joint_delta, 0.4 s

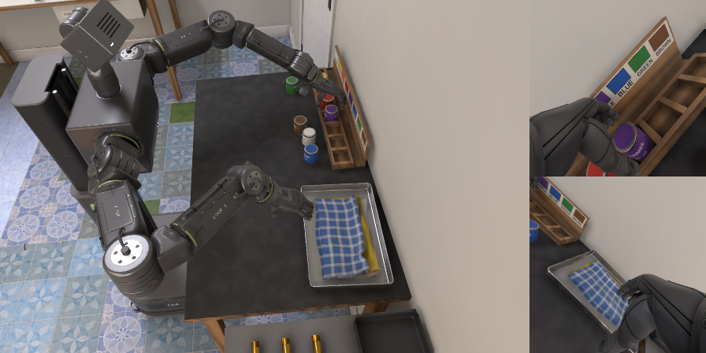R joints 122 74 -120 124 64 -60 58, 500 -291 151, 5 0 -100, 100 0 5, 72, tips 13 -3 104, 17 82 105, 3 82 105, -11 82 102, -23 82 89. L joints 95 33 -110 70 72 -39 42, 703 185 70, 9 -1 -100, -98 16 -9, 65, tips 12 0 104, 18 -78 105, 3 -77 105, -11 -78 102, -23 -78 90. Torso joints 637. Base. Camera 431 -829 998, 1 62 -79, 100 -8 -5

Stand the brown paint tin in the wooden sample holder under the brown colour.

R502500501499503498498501t500499500i500501500m500500500l500500500 L566579494718405415654501t500500500i500500500m500500500r500500500l500500500 T498 B500500500
